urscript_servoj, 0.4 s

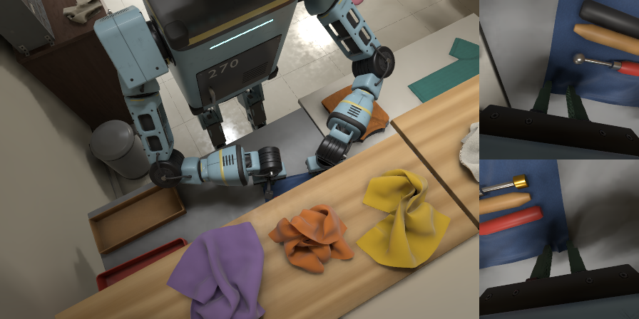R joints 46 17 -68 98 37 -96 85, 346 -45 14, 1 0 -100, -30 -95 0, 27. L joints 57 30 -74 95 51 -85 44, 403 137 14, -1 1 -100, -30 -95 -1, 28. Torso joints 499. Base. Camera 610 -234 1045, -35 13 -93, 47 88 -6
servoj([0.7955, 0.2918, -1.1831, 1.7146, 0.6380, -1.6728, 1.4782]) # right
rq_move(191) # right
servoj([0.9914, 0.5177, -1.2967, 1.6546, 0.8884, -1.4836, 0.7715]) # left
rq_move(191) # left
set_torso([0.499])
set_base([0.000, 0.000, 0.0000])

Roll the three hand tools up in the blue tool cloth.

servoj([0.7964, 0.2848, -1.1844, 1.7047, 0.6343, -1.6678, 1.4766]) # right
rq_move(210) # right
servoj([0.9898, 0.5094, -1.3001, 1.6526, 0.8804, -1.4845, 0.7788]) # left
rq_move(209) # left
